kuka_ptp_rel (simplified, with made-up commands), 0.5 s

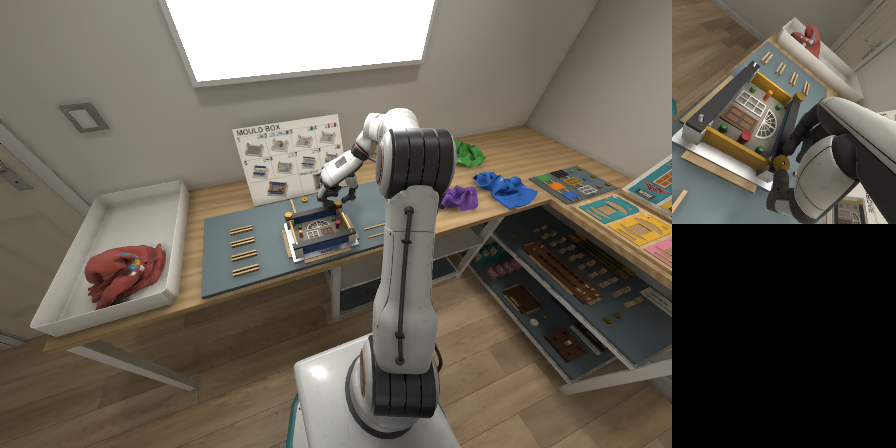R joints 22 31 83 7 96 -149, 618 -92 84, 2 0 -100, 6 100 0, 12, tips 24 43 154, 25 90 156, 9 62 105, -14 57 94, -30 55 84. Torso joints 403. Base. Camera 17 129 669, 64 -23 -74, -34 -94 0

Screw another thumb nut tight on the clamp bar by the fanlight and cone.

PTP_REL {A1 -1.78, A2 4.68, A3 -7.54, A4 -10.15, A5 12.31, A6 -14.64}
GRIP(11.8)
SET_thumb({thumb_x -0.3, thumb_y -0.9, thumb_z 1.3})
SET_index({index_x -0.5, index_y 1.5, index_z 1.0})
SET_middle({middle_x -1.0, middle_y -0.1, middle_z 1.4})
SET_ring({ring_x 0.6, ring_y -0.1, ring_z 1.8})
SET_little({little_x -0.3, little_y -0.3, little_z 1.7})
